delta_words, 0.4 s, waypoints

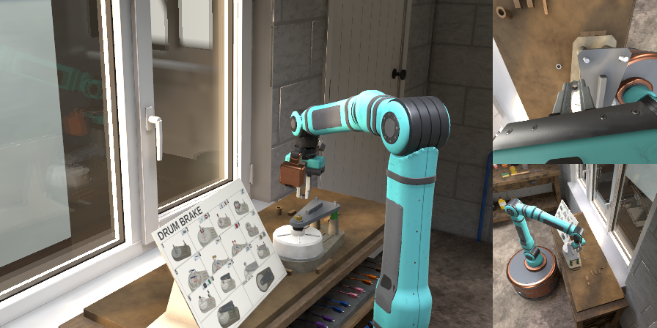R 180 676 1793, -1 100 0, 91 1 -41, 16. Base. Camera 1564, 0 31 95, 100 -1 0

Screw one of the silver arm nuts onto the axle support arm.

R right 43 up 5 away 23 ccw 21 tipright 1 close 16 B500500500
